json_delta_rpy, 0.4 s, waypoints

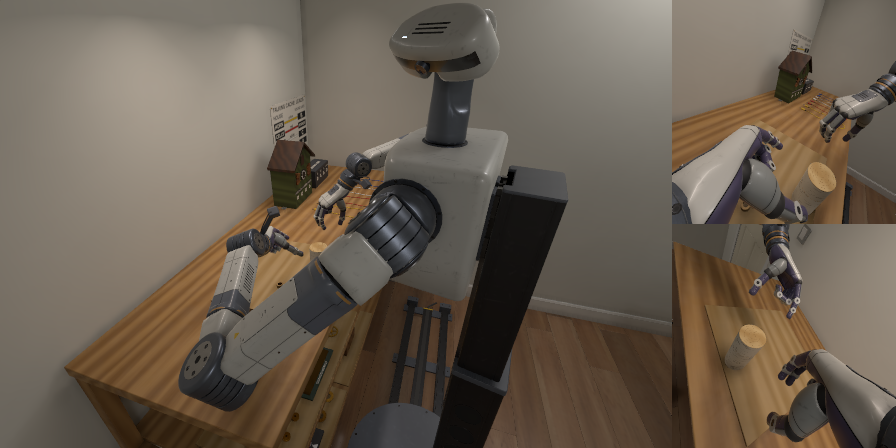R 434 -229 150, 0 0 -100, 64 77 0, 46, tips 15 16 124, 24 78 125, 6 77 125, -10 40 66, -21 39 59. L 459 -34 168, -37 -67 -64, -87 49 -2, 58, tips 14 3 125, 15 -97 125, 6 -43 75, -10 -40 66, -21 -39 60. Base. Camera -70 616 711, 43 -75 -50, -87 -49 -1

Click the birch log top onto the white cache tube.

{"right": {"position": {"x": -0.1, "y": -0.5, "z": -0.1}, "thumb": {"thumb_x": -0.1, "thumb_y": -0.3, "thumb_z": 0.0}, "index": {"index_x": 0.0, "index_y": -0.1, "index_z": 0.0}, "middle": {"middle_x": -0.4, "middle_y": 0.7, "middle_z": 0.0}, "little": {"little_x": 0.2, "little_y": 0.0, "little_z": 0.1}}, "left": {"position": {"x": 4.2, "y": 7.0, "z": 4.5}, "rotation": {"roll": 0.0, "pitch": 0.1, "yaw": -0.2}, "thumb": {"thumb_x": 0.1, "thumb_y": 0.6, "thumb_z": -0.4}, "index": {"index_x": -0.2, "index_y": -0.6, "index_z": 0.3}, "middle": {"middle_x": 0.0, "middle_y": -0.2, "middle_z": -0.1}, "ring": {"ring_x": 0.0, "ring_y": 0.0, "ring_z": 0.1}, "little": {"little_x": 0.3, "little_y": -0.1, "little_z": 0.1}}, "base": {"forward": 0.0, "left": 0.1, "turn_left": 0.0}}
